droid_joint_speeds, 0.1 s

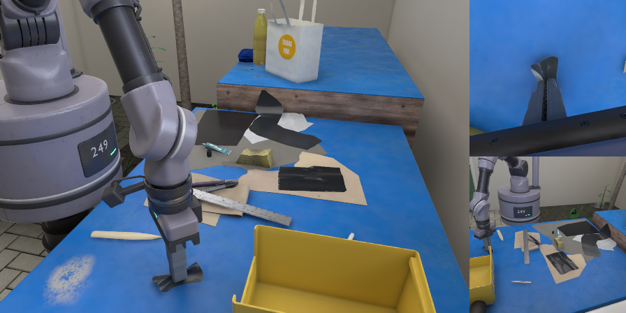R joints 31 58 90 -9 37 -83, 465 -264 19, 0 0 -100, -67 74 0, 3. Torso joints 125. Camera 667 -658 477, -22 85 -48, 97 25 0

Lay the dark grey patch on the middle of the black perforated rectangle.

[-0.06, -0.42, 0.06, -0.12, 0.44, 0.11, 1.00, 0.000]
